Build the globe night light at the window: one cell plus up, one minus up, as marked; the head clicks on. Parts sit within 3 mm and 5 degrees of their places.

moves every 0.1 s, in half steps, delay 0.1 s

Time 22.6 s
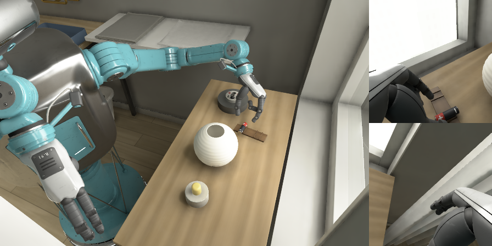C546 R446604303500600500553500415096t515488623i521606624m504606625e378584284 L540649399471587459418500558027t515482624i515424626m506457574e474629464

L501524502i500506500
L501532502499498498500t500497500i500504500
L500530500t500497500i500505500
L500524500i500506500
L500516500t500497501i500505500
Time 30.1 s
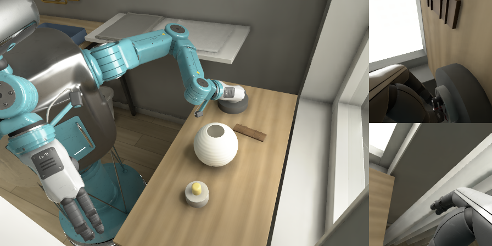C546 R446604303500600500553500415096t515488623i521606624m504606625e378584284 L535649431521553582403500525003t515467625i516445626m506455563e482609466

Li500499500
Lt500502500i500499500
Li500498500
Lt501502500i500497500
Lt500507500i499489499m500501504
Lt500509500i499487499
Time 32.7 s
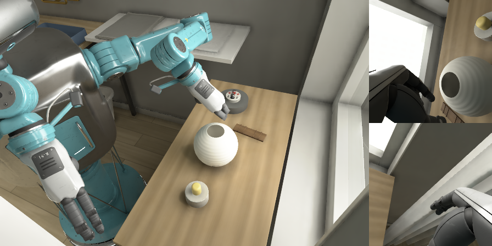C546 R446604303500600500553500415096t515488623i521606624m504606625e378584284 L512622374524589539433486573018t515477625i515430625m506457574e503589442

L460510401481522518500
L461518402480522519500
L463526408480524519500
L467538416480526519500
L473550426478526521500
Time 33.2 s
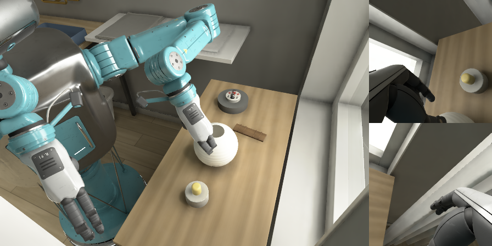C546 R446604303500600500553500415096t515488623i521606624m504606625e378584284 L501625348515597520451489587018t515477625i515430625m506457574e507580428

L481558446478524521500
L487560462481522518500
L494552477485516513500
L498538488489512509500
L500518497
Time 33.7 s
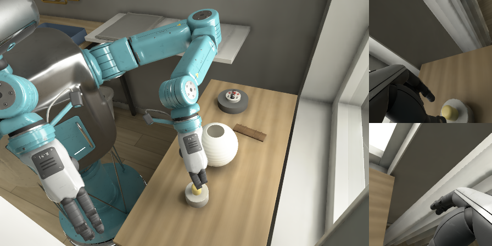C546 R446604303500600500553500415096t515488623i521606624m504606625e378584284 L495638334502600503471498596018t515477625i515430625m506457574e508584426

hold
hold
hold
Lt500504500i500494501m500500505
Lt500516502i500484502m499493525
Lt500528500i503473500m497469544
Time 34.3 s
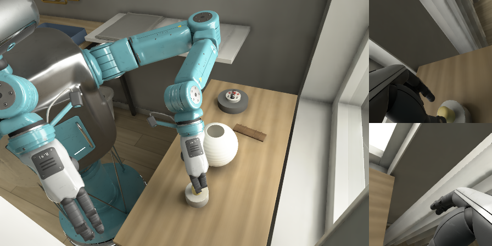C546 R446604303500600500553500415096t515488623i521606624m504606625e378584284 L495641333500600501473499596019t515477625i515429626m506457575e508585427

Lt500530498i506474498m501446543
Lt500521497i503484498m504449527
Li505490498m501464507
Lt500504499m500483500
hold
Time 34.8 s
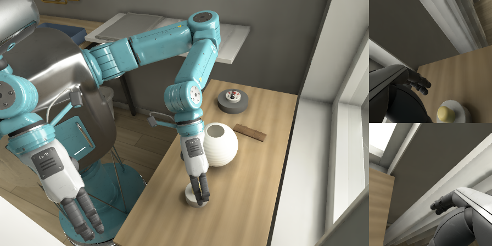C546 R446604303500600500553500415096t515488623i521606624m504606625e378584284 L495641333500600501473499596096t515510624i521396625m507402626e508585427

hold
L500508500t500497501i500503501m500503500
L500518500t500496501i500505501m500505500
L500530500t500496501
L500538500t500495501i500505500m500505500
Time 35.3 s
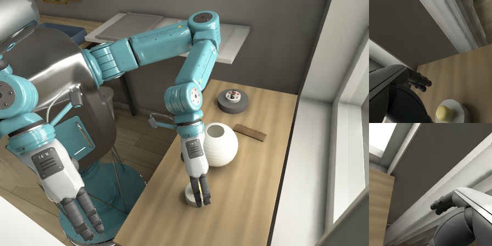C546 R446604303500600500553500415096t515488623i521606624m504606625e378584284 L495642333500600501473499596096t515510624i524397625m506397625e508586427

L500542500t500494500i500505500m500505500
L500542500i500505500m500505500e503502495
L500538500497500500500t500496500i500505500m500505500e501496492
L500530500t500495500i500505500m500505500
L498522501500500500500t500495500i500505500m500505500
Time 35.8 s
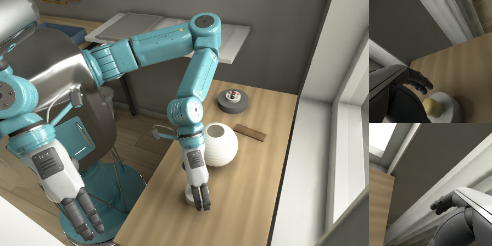C546 R446604303500600500553500415096t515488623i521606624m504606625e378584284 L495653333500600500473500596082t515502624i524405625m506404625e509587425

L498516501t500495500i500505500m500505500
L500508500t500495500i500505500m500505500
Lt500495500i500505500m500505500
Lt500495500i500505500m500505500
Lt500496500i500505500m500505500
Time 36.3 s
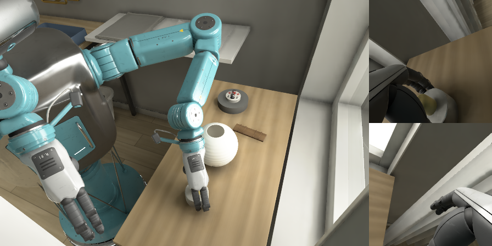C546 R446604303500600500553500415096t515488623i521606624m504606625e378584284 L495656333500600500473500596066t515494624i524414625m506413625e509587424

Lt500496500i500505500m500505500
Lt500501500i501500500m500505500
Lt500492500i500503500m500503499
Lt501473497i499512499m500511498
Lt503456490i498521497m500519495
Lt504453487i498523496m500522494
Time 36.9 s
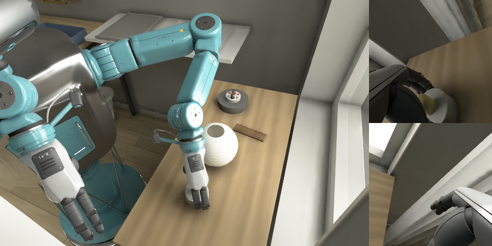C546 R446604303500600500553500415096t515488623i521606624m504606625e378584284 L495656333500600500473500596058t515490625i524418625m506417625e509587424

Lt504453485i498526495m500525493
L500492500
L503476503m499525493
L504450507
L506422513
L509404524
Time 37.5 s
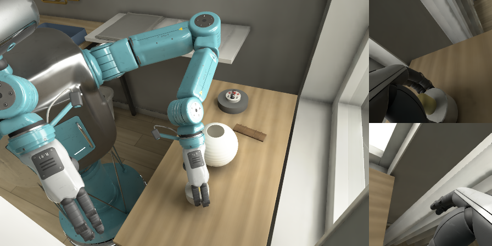C546 R446604303500600500553500415096t515488623i521606624m504606625e378584284 L495651334500600500473500596056t515489624i525418625m506417625e508586426

L514398533
L518402544
L522406555
L526414566
L531424575
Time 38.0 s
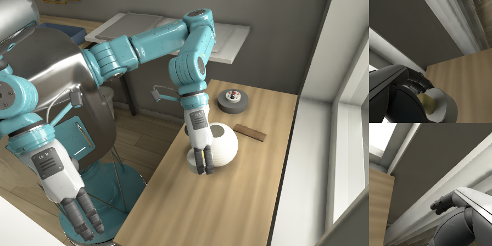C546 R446604303500600500553500415096t515488623i521606624m504606625e378584284 L499626344500600500473500596056t515489624i525418625m506417625e504588439

L536436584
L538446590
L540456596e475544539
L543464599e474542534
L544474604
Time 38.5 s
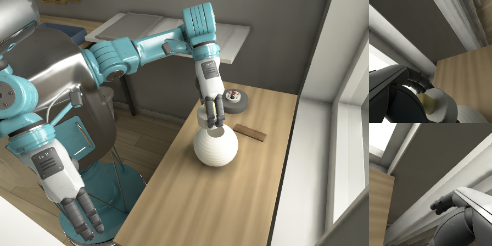C546 R446604303500600500553500415096t515488623i521606624m504606625e378584284 L508609366500600499474501596056t515489624i525418625m506417625e498600450

L544484604
L545496605
L545506605
L544516604e469526525
L543526602504498499500e457510543
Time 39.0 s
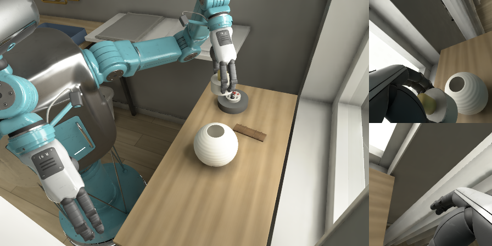C546 R446604303500600500553500415096t515488623i521606624m504606625e378584284 L519606393500600499474501596056t515489624i525418625m506417625e491613456

L542538598e451504548
L539550592e447498549
L536562584e444500546
L531574575e447510536
L525584562e458520522
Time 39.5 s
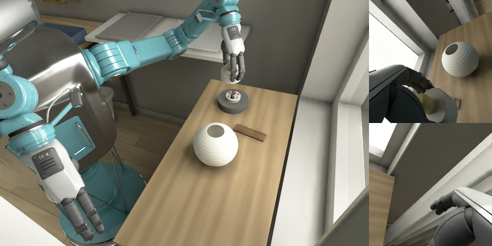C546 R446604303500600500553500415096t515488623i521606624m504606625e378584284 L529617418500600500473500596056t515489624i525418625m506417625e478615467

L518590544e462528513
L513580528
L508560516
L502536509
L500514503
